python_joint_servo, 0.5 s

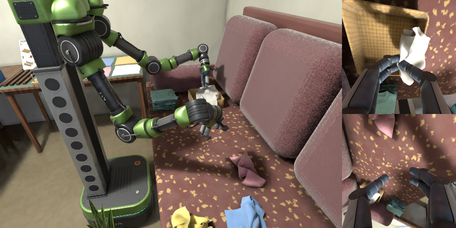R joints 31 18 105 55 -92 141, 574 -348 882, 16 34 -93, -83 -46 -31, 44, tips 0 -31 145, 12 30 147, -12 30 147. L joints 5 40 64 50 -103 98, 694 176 839, 0 -14 -99, 1 -99 14, 0, tips 0 8 144, 12 -4 145, -12 -5 146. Torso joints 519. Base. Camera 322 -1043 1454, 9 83 -55, 99 -14 -5
right.servo_j([0.537, 0.312, 1.828, 0.952, -1.603, 2.465])
right.gripper.move(0.044)
right.move_thumb(0.000, -0.031, 0.145)
right.move_index(0.012, 0.030, 0.147)
right.move_middle(-0.012, 0.030, 0.147)
left.servo_j([0.092, 0.707, 1.126, 0.865, -1.804, 1.715])
left.gripper.move(0.000)
left.move_thumb(0.000, 0.008, 0.144)
left.move_index(0.012, -0.004, 0.145)
left.move_middle(-0.012, -0.005, 0.146)
torso.move(0.519)
base.move(0.000, 0.000, 0.000)

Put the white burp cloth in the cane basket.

right.move_middle(-0.012, 0.030, 0.146)
left.servo_j([0.189, 0.724, 0.935, 0.914, -1.765, 1.531])
left.move_thumb(0.000, -0.015, 0.130)
left.move_index(0.012, 0.013, 0.135)
left.move_middle(-0.012, 0.013, 0.135)
